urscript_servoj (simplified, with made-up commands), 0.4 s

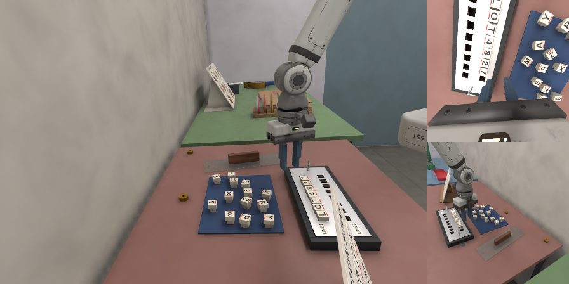R joints 14 37 113 0 30 82, 536 -115 81, 1 0 -100, 100 -10 0, 25. Torso joints 540. Base. Camera 894 394 397, -27 -89 -37, -94 32 -9
servoj([0.2384, 0.6489, 1.9727, 0.0049, 0.5154, 1.4252])
rq_move(196)
set_torso([0.540])
set_base([0.000, 0.000, 0.0000])

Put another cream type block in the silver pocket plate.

servoj([0.2734, 0.7909, 1.6562, -0.0067, 0.6929, 0.6812])
set_base([0.000, 0.000, -0.0006])
